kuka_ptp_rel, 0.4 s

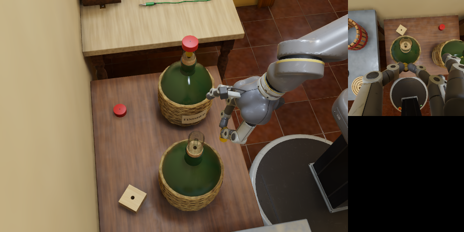R joints -37 -3 -35 121 -21 46 96, 549 -11 425, 38 -6 -92, -17 -99 -1, 6, tips 0 -15 175, 30 94 176, 0 13 178, -30 95 176. Torso joints 700. Base. Camera 793 376 1210, -13 -49 -86, -97 22 2

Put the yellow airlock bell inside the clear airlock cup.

PTP_REL {A1 2.21, A2 6.85, A3 -1.44, A4 -8.65, A5 7.98, A6 1.50, A7 -11.03}
GRIP(0.0)
